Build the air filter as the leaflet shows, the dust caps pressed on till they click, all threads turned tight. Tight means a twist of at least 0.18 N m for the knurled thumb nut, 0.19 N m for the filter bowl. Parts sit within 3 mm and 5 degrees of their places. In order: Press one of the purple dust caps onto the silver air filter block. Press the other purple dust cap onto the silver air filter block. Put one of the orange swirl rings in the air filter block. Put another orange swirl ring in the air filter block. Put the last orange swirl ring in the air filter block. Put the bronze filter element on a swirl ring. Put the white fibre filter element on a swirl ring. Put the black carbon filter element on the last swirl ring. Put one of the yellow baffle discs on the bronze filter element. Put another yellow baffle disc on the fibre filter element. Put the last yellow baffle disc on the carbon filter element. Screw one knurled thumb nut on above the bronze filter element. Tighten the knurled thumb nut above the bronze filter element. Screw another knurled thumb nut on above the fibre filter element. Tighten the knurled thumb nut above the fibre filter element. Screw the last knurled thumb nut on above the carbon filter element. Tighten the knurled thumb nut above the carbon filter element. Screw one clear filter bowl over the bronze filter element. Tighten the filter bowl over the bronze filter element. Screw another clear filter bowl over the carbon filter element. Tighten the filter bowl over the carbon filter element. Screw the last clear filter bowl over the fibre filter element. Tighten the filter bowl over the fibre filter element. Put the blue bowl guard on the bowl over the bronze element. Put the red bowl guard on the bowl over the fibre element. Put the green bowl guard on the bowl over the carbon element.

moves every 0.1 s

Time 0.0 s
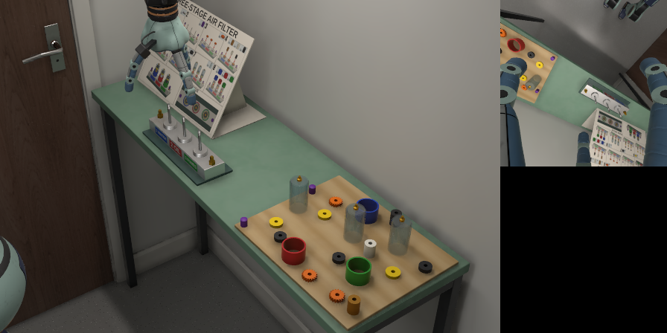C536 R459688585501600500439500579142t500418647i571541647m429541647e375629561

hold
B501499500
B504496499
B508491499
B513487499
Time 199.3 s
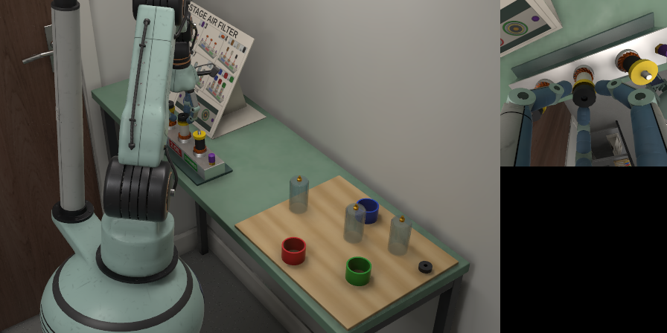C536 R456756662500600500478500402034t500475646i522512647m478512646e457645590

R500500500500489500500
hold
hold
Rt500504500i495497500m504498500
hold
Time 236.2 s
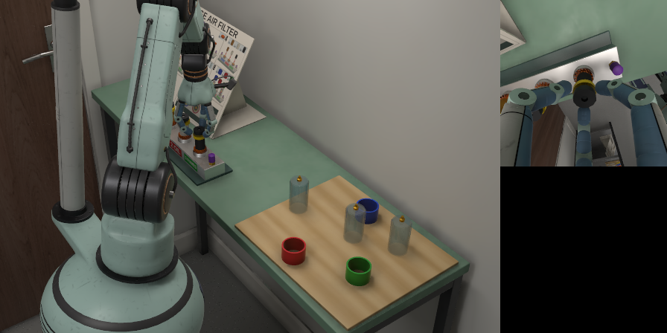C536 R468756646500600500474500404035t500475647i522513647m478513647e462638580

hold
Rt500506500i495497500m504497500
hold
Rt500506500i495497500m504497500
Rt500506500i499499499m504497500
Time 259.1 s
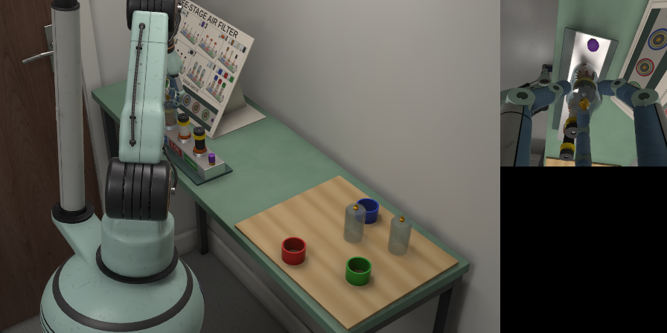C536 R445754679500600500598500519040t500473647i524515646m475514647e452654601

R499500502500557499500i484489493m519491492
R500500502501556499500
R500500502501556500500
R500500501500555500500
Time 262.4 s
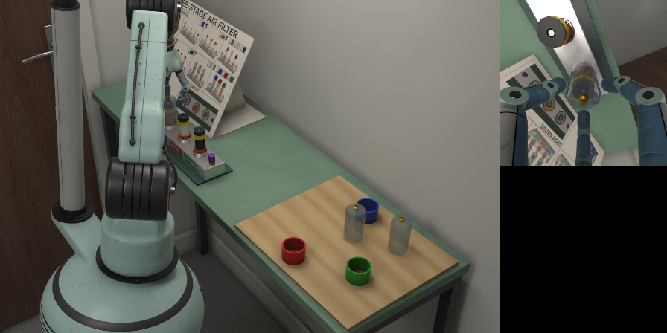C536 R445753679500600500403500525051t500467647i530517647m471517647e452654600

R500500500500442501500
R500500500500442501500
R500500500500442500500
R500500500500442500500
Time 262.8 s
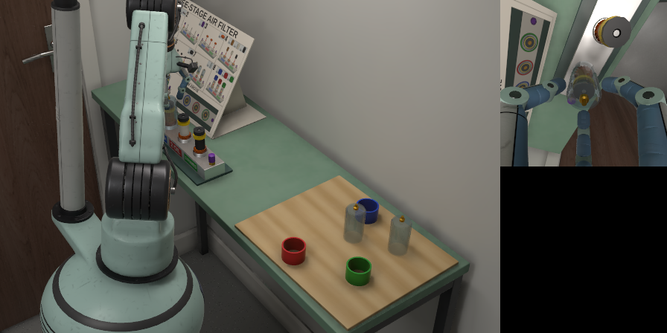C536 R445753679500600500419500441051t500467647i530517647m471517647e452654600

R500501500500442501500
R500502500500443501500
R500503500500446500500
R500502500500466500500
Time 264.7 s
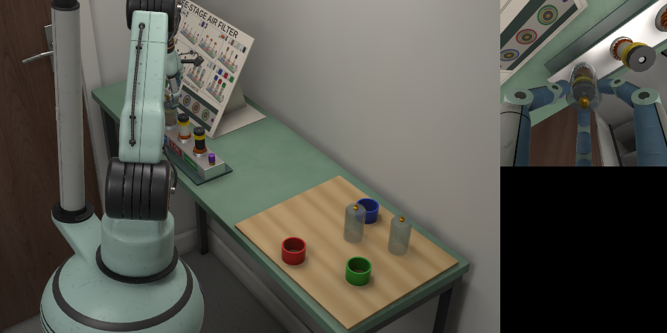C536 R445754679500600500440500420040t500472646i525514647m477514646e452654601

R500500500500556499500m516490493
R500499500500556500500
R500499500500556500500
R500500500500555499500
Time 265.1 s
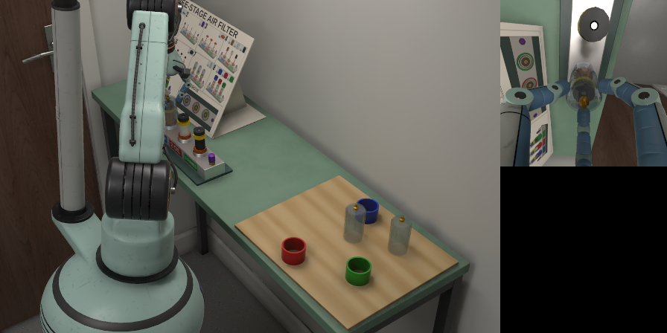C536 R445754679500600500400500491040t500472646i525514647m476514646e452654601

R499500500500556499500
R499499500500555500500
R499499500501555500500
R499500500500556499500
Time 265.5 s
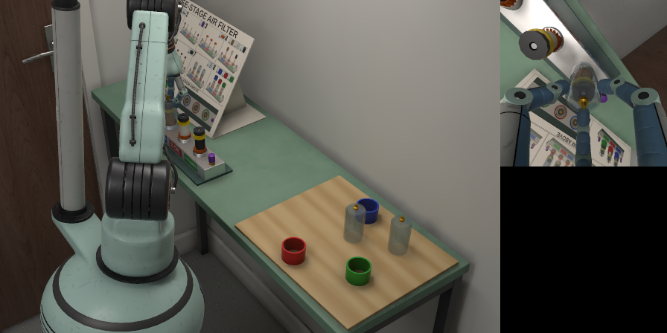C536 R445754679500600500420500560040t500472646i525514647m476513646e452654601

R499500500500556499500
R499499500500555500500
R499499500500556500500
R499500500500556499500
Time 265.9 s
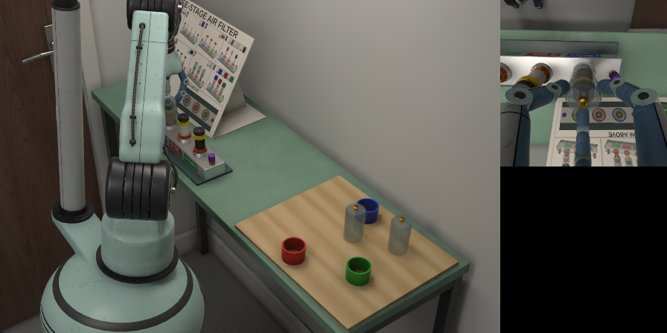C536 R445755679500600500502500600040t500472646i524514647m476513646e452654601

R499500500500556499500
R499499500500555500500
R499499500500556500500i483490493m518492493
R499500500500555499500
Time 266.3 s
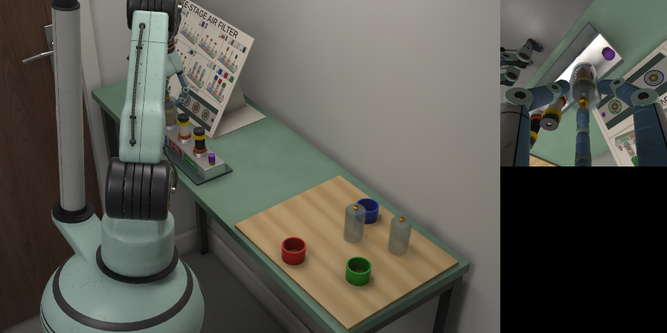C536 R445755679500600500575500566040t500472646i524514647m476513647e452654601

R499499500500556499500
R499499501500556499500
R500500501501557500500
R500500500501555500500
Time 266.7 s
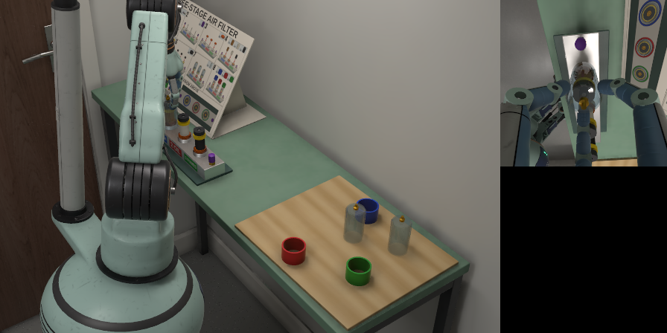C536 R445755679500600500599500488040t500473646i524514647m476514647e452654601

R500499500500555499500
R500499501500555499500
R500500501500556500500
R500499500500555500500
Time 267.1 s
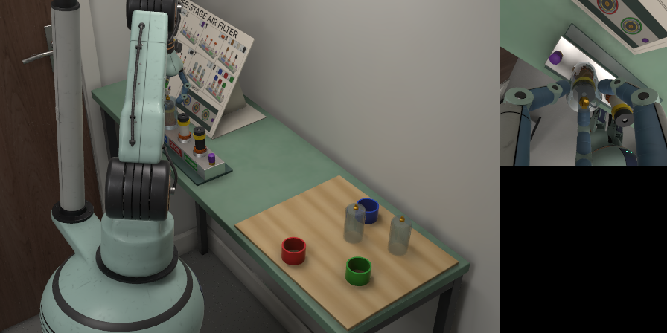C536 R445755679500600500559500419040t500473646i525514647m476514647e452654601

R500499500500543500500
R500500500500522500500
Rt500511496i484491493m514492493
Rt500509497i487492495m512493495
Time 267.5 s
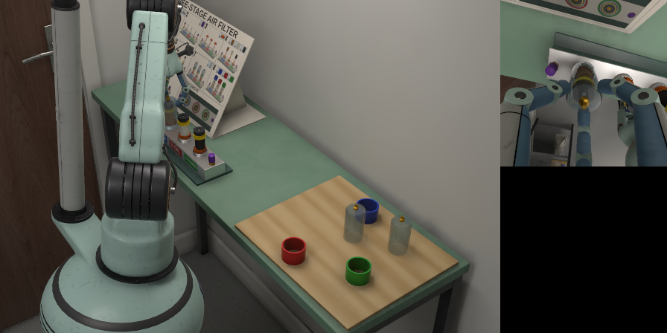C536 R445755679500600500532500405040t500472646i525514647m476514647e452654601

Ri486492495
R500499500t500505499i493496498m507496498
Rt500501500i499500500m501500500
R500499501500494500500t500498500i502501500m498501500
R500498500500485500500t500496500i503502500m497502500
R500498500500471500500t500496499i503501499m497502499
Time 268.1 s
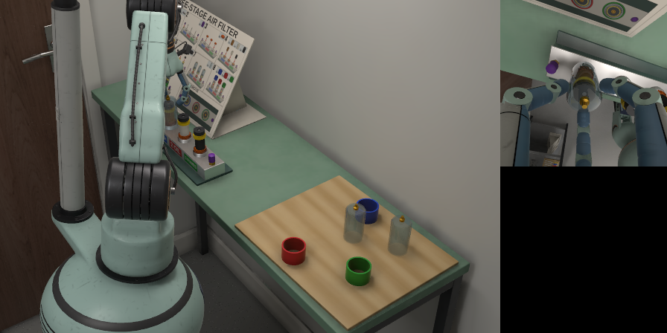C536 R445754679500600500542500409045t500470647i527516648m474515647e452654601

R500498500500456500500t500498500
R500498500500447501500t500499500i502501500m498501500
R500499500500445501500i501501500
R500500500500443501500t500499500
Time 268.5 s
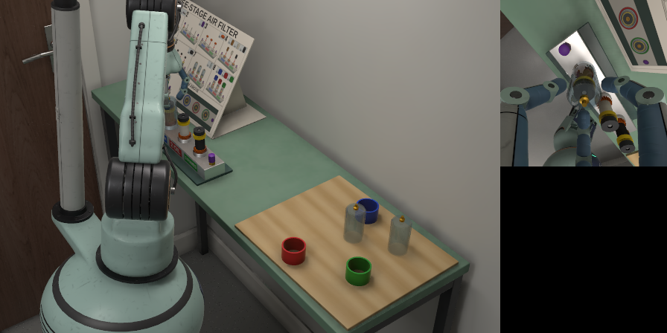C536 R445753679500600500592500461050t500468646i530517647m471517647e452654600

R500500500500444500500
R500501500500443500500
R500503500500444501500i499500500
R500504500500457501500
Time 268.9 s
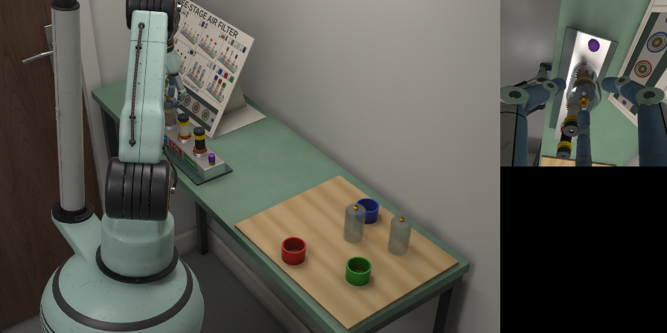C536 R445754679500600500590500543051t500467646i530517647m471517647e452654601

R500502500500478500500
R500500500
hold
hold
Rt500505500i495497500m505497500
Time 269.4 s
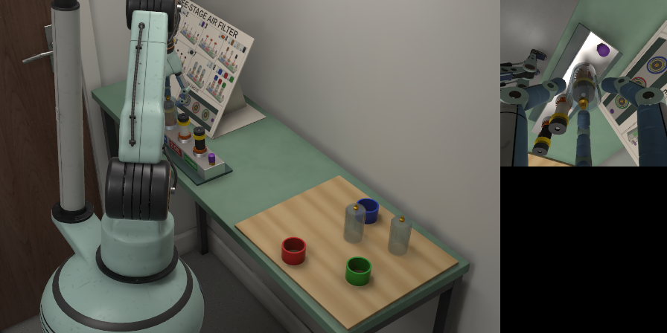C536 R445755679500600500580500560051t500467646i529517647m471517647e452654601

hold
Rt500505500i495497500m505497500
Rt500500501i495497499m501500499
Rt500503499m505497498
Rt500510496i488492494m514492494
Rt500517493i480488490m522487490
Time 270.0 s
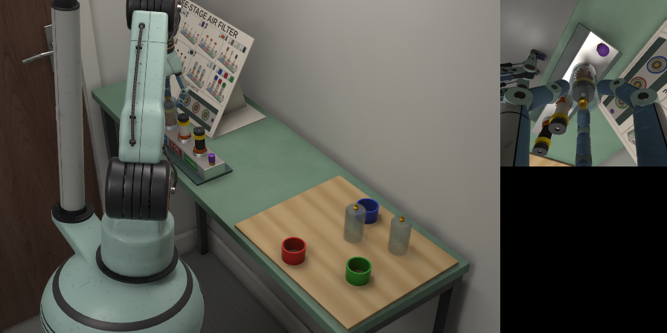C536 R445755679500600500580500559040t500472646i524514646m475515647e452654601

Rt500518493i478487489m523486489
R500500500500511500500
R500500500500531500500
R500500500500545500500
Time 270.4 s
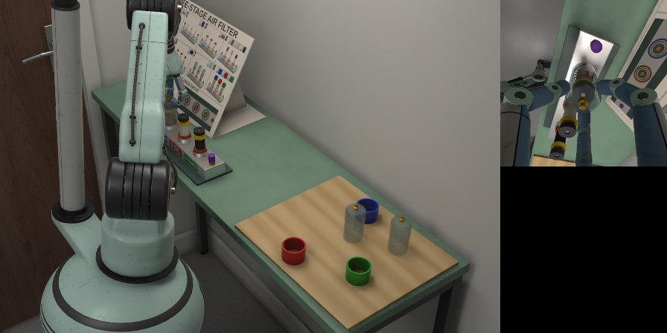C536 R445755679500600500594500533039t500472646i523513646m476515646e452654601

R500500500500549500500
R500499500500551499500
R499499500500551499500
R499500500500550499500i476491489m519484489
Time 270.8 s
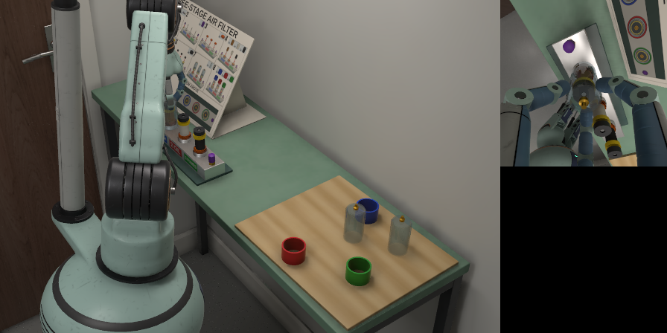C536 R445755679500600500591500459039t500473646i526510646m479518646e452654601

R500499501500549500500i475493489m517481490
R500499501501539500500
R500499500500520499500i471499489m513474490
R499499499500506500500i472504490m511470489
